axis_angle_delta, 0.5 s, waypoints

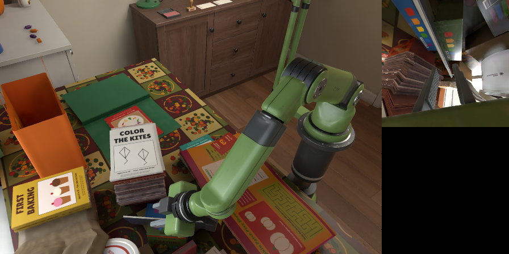R 575 -47 111, 35 -56 -75, 58 76 -29, 32. Camera 697 304 750, -40 -61 -68, -84 55 0

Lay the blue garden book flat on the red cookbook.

position: 0.0 -0.7 -1.9; rotation: 0.50 0.61 0.61 0.5; gripper: 2.8
